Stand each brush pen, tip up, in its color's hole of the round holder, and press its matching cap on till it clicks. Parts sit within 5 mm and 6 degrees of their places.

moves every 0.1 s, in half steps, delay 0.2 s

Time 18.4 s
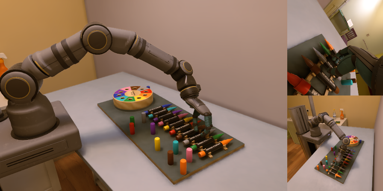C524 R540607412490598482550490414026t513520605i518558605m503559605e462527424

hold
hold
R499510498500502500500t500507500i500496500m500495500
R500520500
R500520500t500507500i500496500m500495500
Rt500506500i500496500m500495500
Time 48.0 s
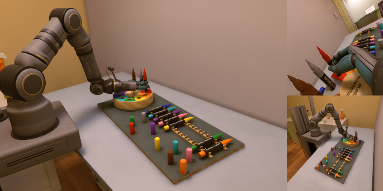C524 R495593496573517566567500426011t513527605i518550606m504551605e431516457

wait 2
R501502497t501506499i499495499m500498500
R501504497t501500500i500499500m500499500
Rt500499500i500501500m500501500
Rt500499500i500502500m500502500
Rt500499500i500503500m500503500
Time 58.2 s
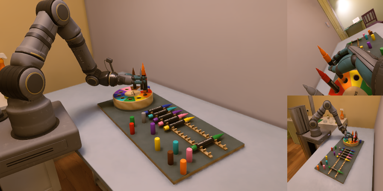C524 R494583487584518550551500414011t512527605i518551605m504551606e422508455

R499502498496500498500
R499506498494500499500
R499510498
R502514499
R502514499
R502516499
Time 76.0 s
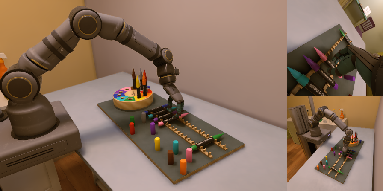C524 R522607444480597510550519415026t512520605i518559605m503559606e454515429

R502502499
hold
hold
R503512501t500505500i500498500m500496500
R503520501t500507500i500496500m500494500
R502522499i500496500
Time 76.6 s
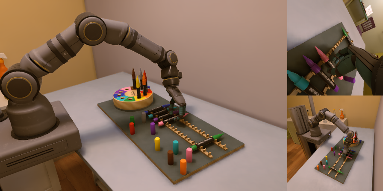C524 R522609443475596508549520415026t512520605i518559605m503559606e457520429

R500514500t500506500i500496500m500494500
Rt500505500i500496500m500494500
Rt500500499i500496500m500494499
Rt500500499i500495500m501499499
Ri500495500
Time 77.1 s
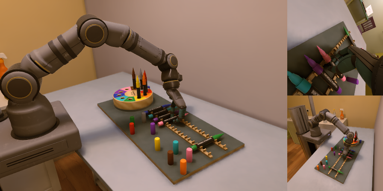C524 R523611443475597508549519415014t512526605i518554605m503551606e458522430

R500500500i500495500
Rt501505499i500499499m500497499
Rt501509498i500497498m500496499
Rt501513496i499494497m500495498
Rt501512497
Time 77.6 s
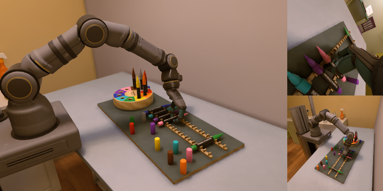C524 R523612443475597508549520415013t513525605i518550606m504550605e458522430

R500498500
R500488500
R498474501501500497500e486482505
R489448505504502488500
R479424512509502477500
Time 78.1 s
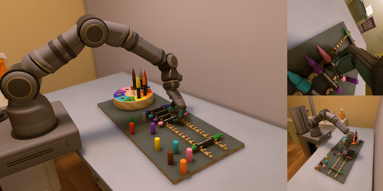C524 R523611443475597508549520415011t513526604i517550605m504550605e458522430

R463406520515504468500
R450398529519504460500
R438402540521506457500
R428408547522506454500
R421416554522504454500
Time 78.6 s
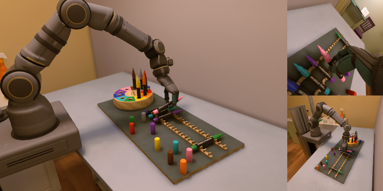C524 R517595447494599516551517416011t513526604i517550605m504550605e447508428

R414424558522504454500
R410434563522504454500
R408442567523506455500
R407450570523506455500
R407458573522506454500
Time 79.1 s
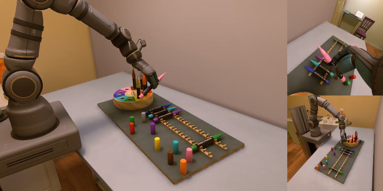C524 R502579459526592530553512416011t513526604i517550605m504550605e424493424

R406466576522504454500
R407474580523504453500
R408482585523504453500
R410494588523506453500
R416506593523506453500
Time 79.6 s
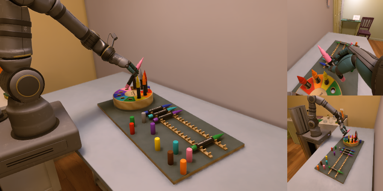C524 R484571474554573541554507416011t513526604i517550605m504550605e412489422

R423518596523504453500
R438534600523504453500
R457550600523504453500
R484562593523504455500
R508566579521504459500
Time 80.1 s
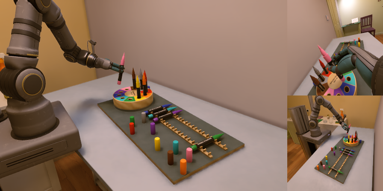C524 R469573494576545548552502415011t513526604i517550605m504550605e416495437

R521554556516502467500
R524540535511500478500
R517522518505500487500
hold
hold
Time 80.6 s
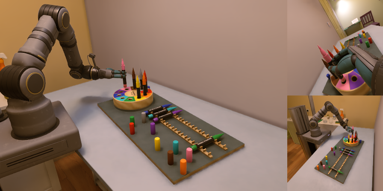C524 R470583507584520550551500414011t513526604i517550605m504550605e420513459

hold
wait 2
R503500498497498502500
R503504498494498502500
R503508498494498502500
R503512498496500501500
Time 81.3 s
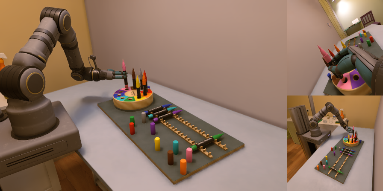C524 R471583508585518550551499414011t513526604i517550605m504550605e420515461

R502512499
R502514499
R501514497
R501514497
R501514497
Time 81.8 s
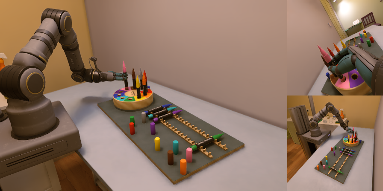C524 R471586508584520550551497414011t513526604i517550605m504550605e421516462

R502514499t500511497i500494498m500496499
R502514499
R502516499
R502516499
R502514499
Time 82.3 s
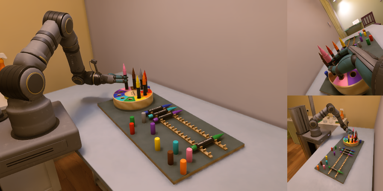C524 R471589508584520550551497414011t512526604i517550605m503550605e421518463

R502514499
R502514499
R502514499
R502514499
R501510497
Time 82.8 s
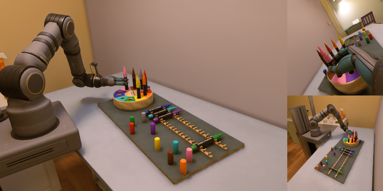C524 R471592508584520550551497414011t512526604i517550605m503550605e421521465

hold
hold
hold
R502502499t500508498i500495499m500497499
Rt500503500i500498500m500499500
R502504499t500499500i500501500m500501500
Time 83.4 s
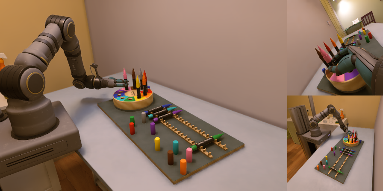C524 R471594508584520550551497414011t512526604i517550605m503550606e421522465

Rt500499500m500501500
Rt500498500i500502500m500502500
R501500497t500498500i500503500m500503500
R493496493t500495500i500506500m500507500
R484492484498500504500t500496500i500506500
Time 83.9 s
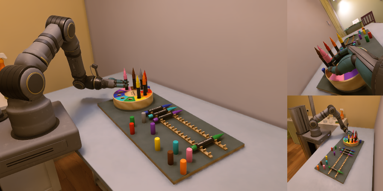C524 R471594508584520550551497414015t512524605i518552605m503552606e422522466

R471482461494500509500
R469474436490502517500t501499500
R488468404484502526500i500501500
R515470383479504533500
R547474374475504538500
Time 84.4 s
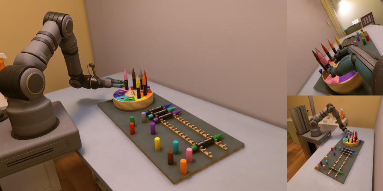C524 R467593503583525549551497414026t512520605i518558605m503558606e421518463

R568480372474504540500
R583484373474504540500
R590488376474504540500
R595490380474504540500
R600492384474504540500
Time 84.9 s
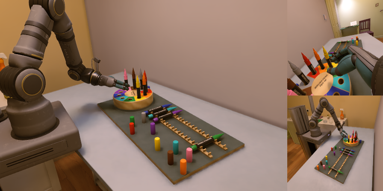C524 R475589479575552541551496414026t513520605i518558605m503559606e422500444

R602494387475504541500
R605496388475504541500
R606498389474504540500
R609502390474504540500
R610504391474504540500
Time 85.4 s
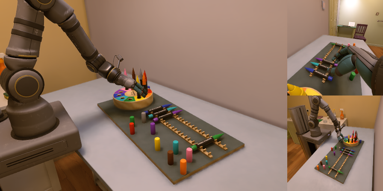C524 R494588456558577528550494413026t513520605i518558605m503559606e422493428

R611508393474502540500
R609510394474502540500
R611516396474502540500
R611522396474502540500
R609528397474502540500
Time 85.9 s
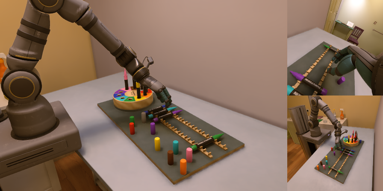C524 R515590434534593511549492413026t513520605i518558605m503559606e432496424

R607540401474502540500
R603550406475502538500
R589564420476502536500
R570572436478502532500
R544566458484502526500
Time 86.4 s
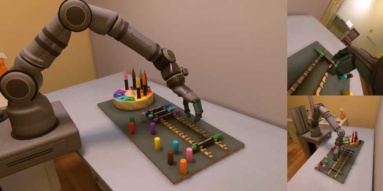C524 R536596413507600493549491414026t513520605i518558605m503559606e453511421

R526552478490500517500
R510530490494500509500
hold
hold
hold
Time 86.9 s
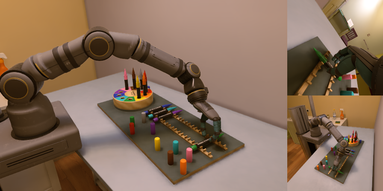C524 R545608404490598483550490414026t513520605i518558605m503559606e464531420

hold
hold
hold
R501498502
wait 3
R500512500t500504500i500497500m500496500
R500520500t500507500i500495500m500494500
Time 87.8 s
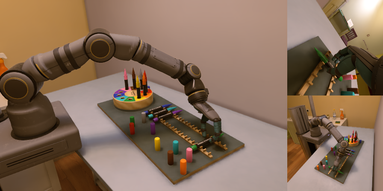C524 R545608404490598482550490414026t513520605i518558605m503559606e465532420

R500522500i500495500m500494500
Rt500506500i500495500m500494500
Rt500506500i500495500m500494500
Rt500501500i500495500m500498500
Rt500503499i500499500m500497499
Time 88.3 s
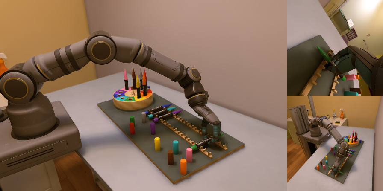C524 R545611404490598482550490414014t513526605i518553606m503552606e465533420

Rt500507498i500497499m500496498
Rt501512496i500495497
Rt501513495i500493497m500495497
R500500500t501513496
hold
R500494500t501512497
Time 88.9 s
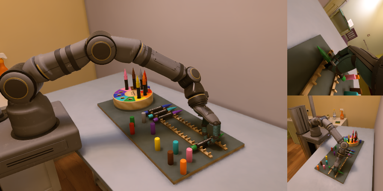C524 R545611404490598482550490414011t513527605i518551605m503551606e465533420

R500484500
R495464506503500493500
R484440516509500484500
R469422529515500473500e446392505
R451416545522500465500
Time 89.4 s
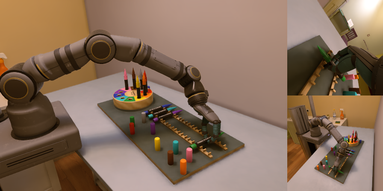C524 R545610404490598482550490414011t513527605i518551605m503551605e465532420

R434424559526500460500
R423434572527498458500
R416446576527498458500
R413456581527500458500
R411466582528500459500
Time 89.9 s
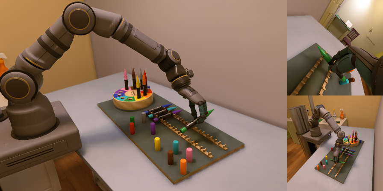C524 R537594414514599496548490413011t513527605i518551605m503551605e451509421

R410472585530500458500
R410476585528500456500
R411480587528500456500
R411482587528500456500
R413486588528498456500
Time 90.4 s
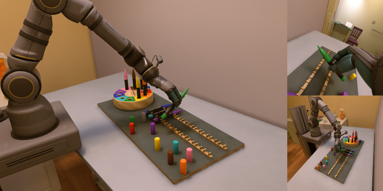C524 R520587431543589514546492412011t513527605i518551605m503551605e432496424

R414488587528498456500
R414490587528500456500
R414490587528500456500
R414492590528500456500
R414496590527498455500
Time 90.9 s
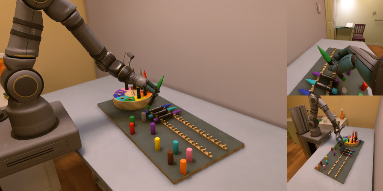C524 R503583449567568530545495411011t513527605i518551605m503551605e422493426

R414500590527498455500
R417504588528498456500
R421508583528498459500
R434512569522500465500
R452514550516500474500
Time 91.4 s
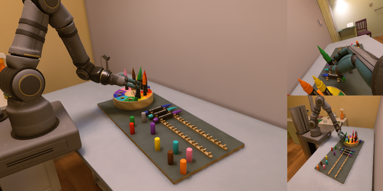C524 R486581468583538540544498410011t513527605i518551605m503551605e423497438

R471512529510500483500
R487508513
hold
hold
hold
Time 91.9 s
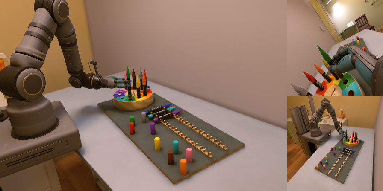C524 R477583477588519544544500410011t513527605i518551605m503551605e423505450

hold
hold
hold
R503500498
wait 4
R499502498498500497500
R499506498495498496500t500513496i499493498m501495499
R499510498
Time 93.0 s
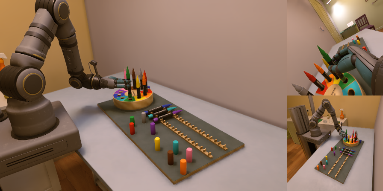C524 R477583478588518544545500410011t513527605i518551605m503551605e424506451

R501512497
R501514497
R502516499
R502516499
R502516499
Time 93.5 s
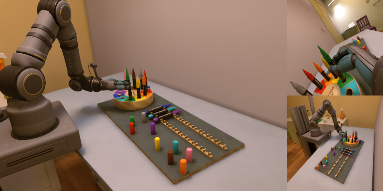C524 R476585478588517544545497411011t513528605i518551605m504551606e424507453

R502514499
R502514499
R502514499
R502514499
R502514499
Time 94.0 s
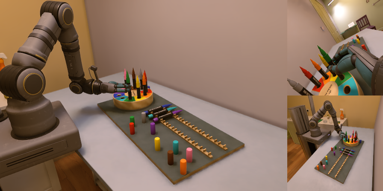C524 R476588478588517544545497411011t513528605i518551605m504551606e425510455

R502516499
R501516497
R502514499
R502514499
R502514499
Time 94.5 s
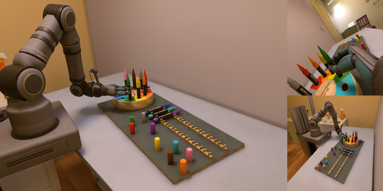C524 R476592478588517544545497411011t513528605i518551605m504551606e426512457

hold
hold
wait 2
R502502499t501509497i500495498m500496498
R502504499t500503499i500498499m500499499
R502504499t500499500i500501500m500501500
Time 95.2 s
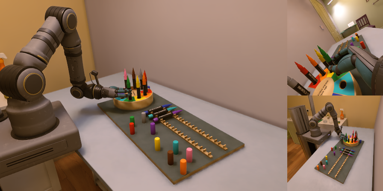C524 R476594478588517544545497411011t513528605i518551605m504551606e426514458

Rt500499500i500502500m500502500
Rt500498500i500502500m500502500
R499500498t500498500i500503500m500503500
R492498496t500495500i500505500m500506500
R483494490499500503500t500495500i500505501
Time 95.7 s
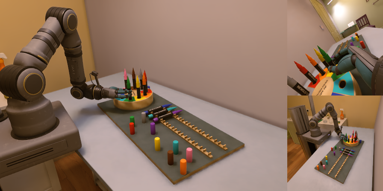C524 R477594478588517544545497411015t513525605i518553605m503553606e427515459

R474486479495498511500i500503500
R469478468491498523500m500501499
R485474460486496533500
R506474455482496541500
R533478456480494545500
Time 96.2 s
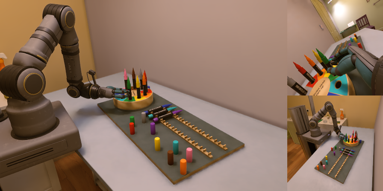C524 R473593475587523544546498411025t512520605i518558605m503559606e425511456

R551482458481494547500
R563488462481494547500
R568494466481494547500
R571498469481494547500
R572502471481496547500
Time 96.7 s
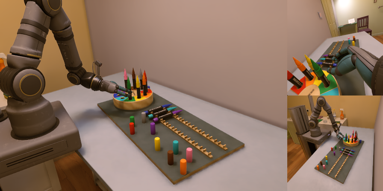C524 R478590467574552542549501413026t512520605i518558605m503559605e422497438

R571504473482494548500
R571506473482494548500
R572510475482492548500
R572514475481492547500
R572518478481492547500
